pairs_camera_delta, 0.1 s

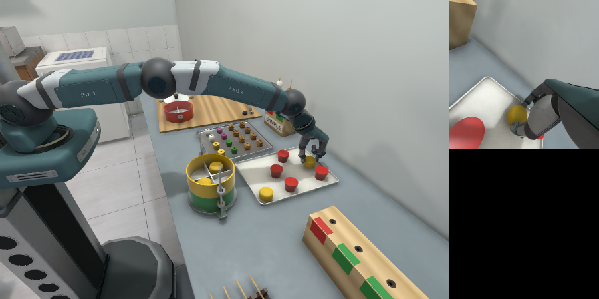R 291 30 789, -1 86 51, 98 -9 19, 21, tips 15 21 124, 15 71 125, 7 44 70. Base. Camera 1382, -2 -81 -58

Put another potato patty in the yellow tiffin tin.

position x=-4 y=-34 z=-24 grip=-15 thumb thumb_x=+0 thumb_y=+4 thumb_z=-1 index index_x=+0 index_y=-4 index_z=-1 middle middle_x=+0 middle_y=+0 middle_z=+0 | base forward=+0 left=+0 turn_left=+0.0
